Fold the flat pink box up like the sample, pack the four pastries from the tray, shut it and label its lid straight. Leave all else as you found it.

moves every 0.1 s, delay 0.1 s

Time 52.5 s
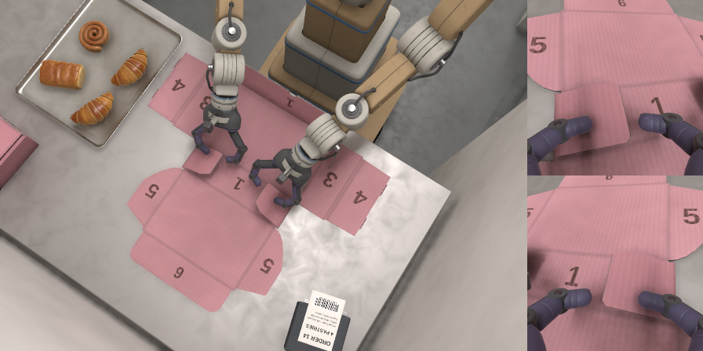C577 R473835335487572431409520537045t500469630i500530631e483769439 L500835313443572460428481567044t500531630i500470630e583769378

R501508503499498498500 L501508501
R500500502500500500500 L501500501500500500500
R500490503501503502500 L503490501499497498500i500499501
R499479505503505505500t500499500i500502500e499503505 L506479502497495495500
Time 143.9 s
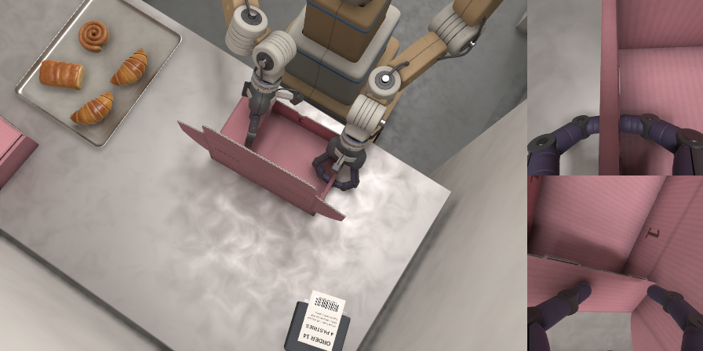C577 R492811348478591464469458415061t500466643i500543646e482763431 L540839320476585452413502549004t500511629i500490630e603780393

R482508513488550480500t500493502
R479507512488549480500t500492502
R479506511488550480500t500492501
R481506510488551481500t500493501
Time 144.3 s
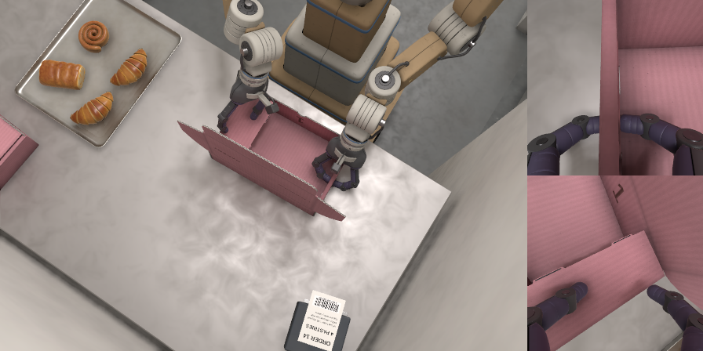C577 R485814353480591464412467466068t500458645i500543646e482769439 L540839320476585452413502549004t500511629i500490630e603780393

R485507509488551481500t500495500
R489508506488549482500
R493509504488551481500
R498509503488550482500t500501500e504503503
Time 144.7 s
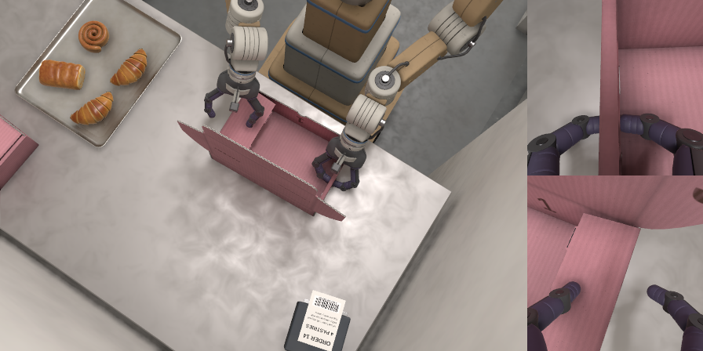C577 R480817355480591464408495540073t500453645i500543646e484771443 L540839320476585452413502549004t500511629i500490630e603780393

R502509502489545483500e505503502
R502506502493528490500t500502500e502501501
R501501501498510497500t500503500e498499500
R501501500t500504500i500499500
